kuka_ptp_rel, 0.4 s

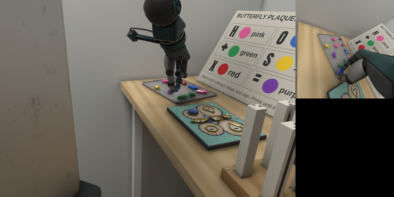R joints 14 85 114 -56 -3, 427 -77 59, 0 -3 -100, 98 -20 1, 8, tips 15 31 124, 15 63 125, 7 45 64. Torso joints 940. Base. Camera -175 -226 262, 87 33 -37, 37 -93 3

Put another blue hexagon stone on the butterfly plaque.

PTP_REL {A1 15.85, A2 2.40, A3 4.80, A4 -7.14, A5 1.01}
GRIP(0.0)
